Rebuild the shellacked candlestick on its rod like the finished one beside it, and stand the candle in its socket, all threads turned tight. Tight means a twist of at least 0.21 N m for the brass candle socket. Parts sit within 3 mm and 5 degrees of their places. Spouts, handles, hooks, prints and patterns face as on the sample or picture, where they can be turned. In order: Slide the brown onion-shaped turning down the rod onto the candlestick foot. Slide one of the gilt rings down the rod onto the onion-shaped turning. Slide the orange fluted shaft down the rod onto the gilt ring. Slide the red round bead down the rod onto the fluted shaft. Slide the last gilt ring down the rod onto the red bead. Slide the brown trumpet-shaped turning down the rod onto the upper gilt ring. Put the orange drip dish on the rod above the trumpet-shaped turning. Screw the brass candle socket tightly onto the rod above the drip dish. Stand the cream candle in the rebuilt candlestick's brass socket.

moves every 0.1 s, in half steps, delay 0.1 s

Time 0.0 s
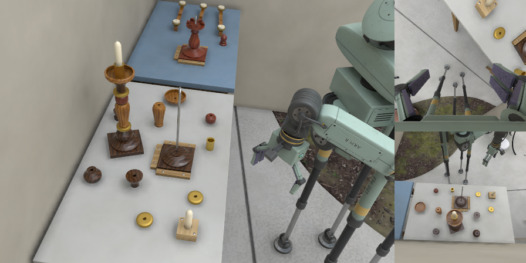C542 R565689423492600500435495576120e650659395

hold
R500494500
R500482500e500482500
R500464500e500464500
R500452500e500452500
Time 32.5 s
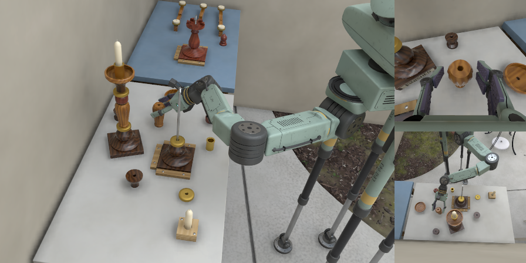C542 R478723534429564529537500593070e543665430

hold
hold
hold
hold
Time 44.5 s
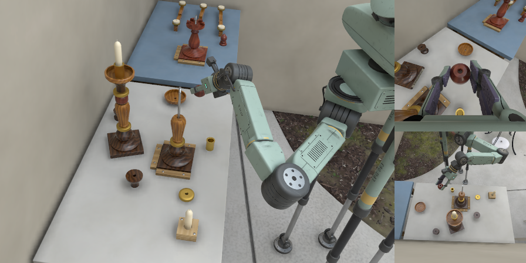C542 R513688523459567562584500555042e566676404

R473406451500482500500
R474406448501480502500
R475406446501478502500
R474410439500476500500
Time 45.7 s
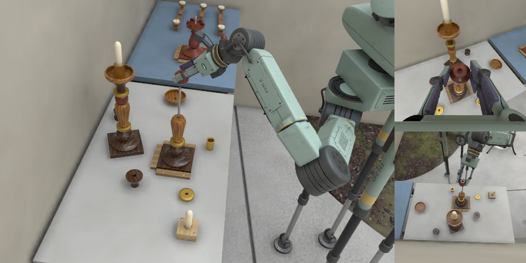C542 R498652486436567537550499587042e581653397

hold
hold
hold
R500508500
R500516500
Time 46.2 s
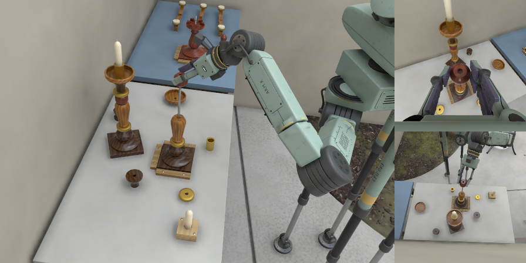C542 R498653486435567535548500588042e582653397

R498522501
R498528501
R500548500
R502570499
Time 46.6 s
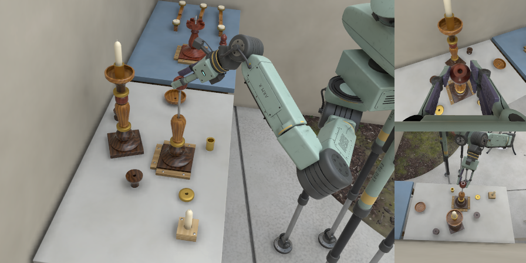C542 R497658486435567536548500588042e582655396

R500588500
R500598500
R500588500
R502570499
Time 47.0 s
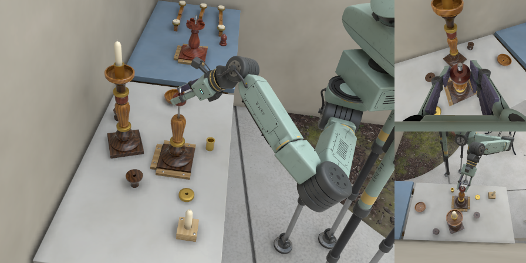C542 R497675486435567536548500588042e585664393

R502546499
R500528500
R500512500
hold
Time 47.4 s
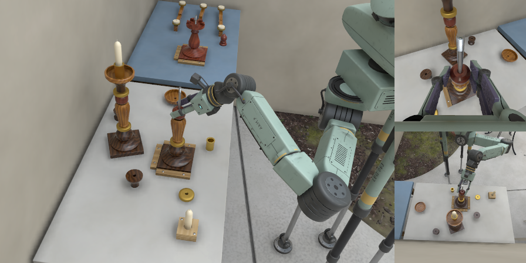C542 R497686486435567536548500588042e586671392

hold
R500500500500500500520
hold
R500500500
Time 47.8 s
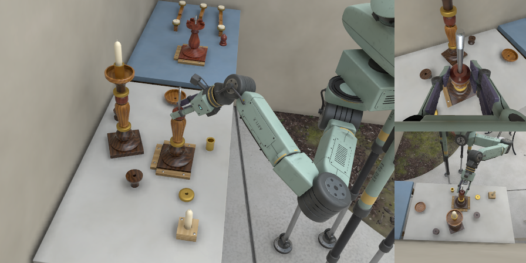C542 R498686486435567536548500588043e586671392

hold
hold
hold
hold
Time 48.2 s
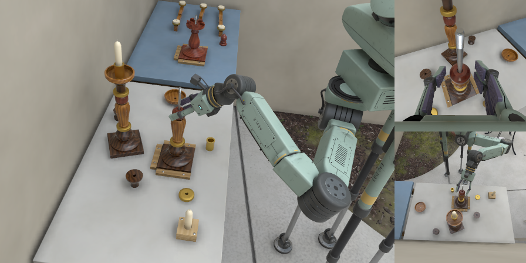C542 R498686486435567536548500588062e586671392

hold
R510500493
R524502485
R541506468502496499500
R549514451504492498500
R546530430506488498500
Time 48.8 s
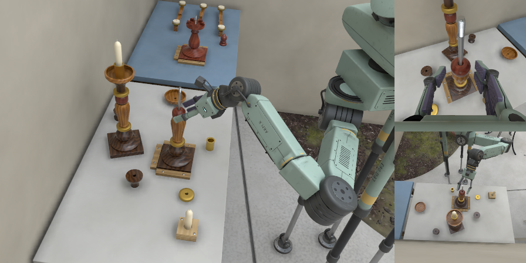C542 R502687483434567535547500588062e592673390

R539546418507484495510
R528558417507484495500
R519564416507482495500
R513568418507480497500
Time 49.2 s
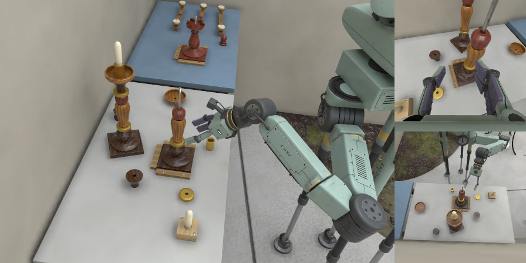C542 R511695466432566531538495592067e612683386

R510572422507478497500
R507578430507476497500
R505578441507474495500
R504572457506476498500
